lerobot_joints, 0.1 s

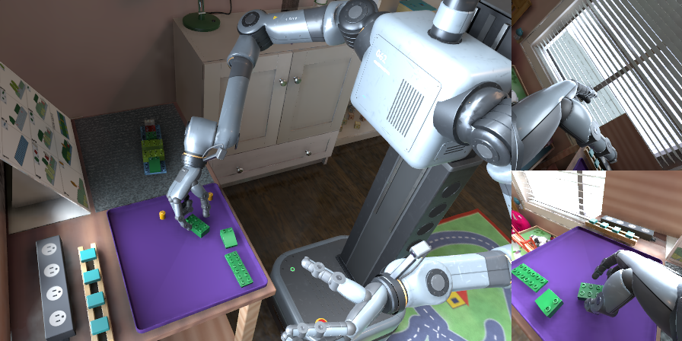R joints 49 58 -79 103 56 -26 61, 551 -74 40, -24 43 -87, 95 29 -12, 25, tips 17 18 124, 26 75 125, 6 43 75, -13 40 67. L joints -31 32 1 130 -25 -11 150, 498 320 296, 78 -62 2, -62 -78 8, 96, tips 17 13 122, 29 -106 123, 6 -107 125, -18 -107 121. Torso joints 647. Base. Camera 731 543 849, -34 -63 -70, -92 38 10
{"right_j1.pos": 48.8, "right_j2.pos": 57.6, "right_j3.pos": -79.3, "right_j4.pos": 102.8, "right_j5.pos": 55.6, "right_j6.pos": -26.2, "right_j7.pos": 61.1, "right_grip.pos": 26, "right_thumb_x.pos": 17.2, "right_thumb_y.pos": 17.8, "right_thumb_z.pos": 123.6, "right_index_x.pos": 26.1, "right_index_y.pos": 74.9, "right_index_z.pos": 124.6, "right_middle_x.pos": 5.6, "right_middle_y.pos": 43.4, "right_middle_z.pos": 75.0, "right_ring_x.pos": -13.1, "right_ring_y.pos": 39.9, "right_ring_z.pos": 66.6, "left_j1.pos": -31.2, "left_j2.pos": 32.5, "left_j3.pos": 1.3, "left_j4.pos": 129.7, "left_j5.pos": -24.8, "left_j6.pos": -11.1, "left_j7.pos": 149.9, "left_grip.pos": 100, "left_thumb_x.pos": 16.8, "left_thumb_y.pos": 12.6, "left_thumb_z.pos": 122.0, "left_index_x.pos": 29.1, "left_index_y.pos": -106.0, "left_index_z.pos": 123.5, "left_middle_x.pos": 5.6, "left_middle_y.pos": -106.9, "left_middle_z.pos": 124.6, "left_ring_x.pos": -18.0, "left_ring_y.pos": -107.0, "left_ring_z.pos": 121.0, "t1.pos": 646.7, "forward.pos": 0.0, "left.pos": 0.0, "turn_left.pos": 0.0}

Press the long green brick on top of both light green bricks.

{"right_j1.pos": 48.0, "right_j2.pos": 56.2, "right_j3.pos": -79.5, "right_j4.pos": 101.0, "right_j5.pos": 55.1, "right_j6.pos": -25.4, "right_j7.pos": 60.6, "right_grip.pos": 26, "right_thumb_x.pos": 17.4, "right_thumb_y.pos": 17.1, "right_thumb_z.pos": 123.6, "right_index_x.pos": 26.6, "right_index_y.pos": 75.5, "right_index_z.pos": 124.6, "right_middle_x.pos": 5.6, "right_middle_y.pos": 43.9, "right_middle_z.pos": 74.3, "right_ring_x.pos": -13.2, "right_ring_y.pos": 39.9, "right_ring_z.pos": 66.7, "left_j1.pos": -31.2, "left_j2.pos": 32.5, "left_j3.pos": 1.3, "left_j4.pos": 129.7, "left_j5.pos": -24.8, "left_j6.pos": -11.1, "left_j7.pos": 149.9, "left_grip.pos": 100, "left_thumb_x.pos": 16.8, "left_thumb_y.pos": 12.6, "left_thumb_z.pos": 122.0, "left_index_x.pos": 29.1, "left_index_y.pos": -105.9, "left_index_z.pos": 123.5, "left_middle_x.pos": 5.6, "left_middle_y.pos": -106.9, "left_middle_z.pos": 124.6, "left_ring_x.pos": -18.0, "left_ring_y.pos": -107.0, "left_ring_z.pos": 121.0, "t1.pos": 646.8, "forward.pos": 0.0, "left.pos": 0.0, "turn_left.pos": 0.0}
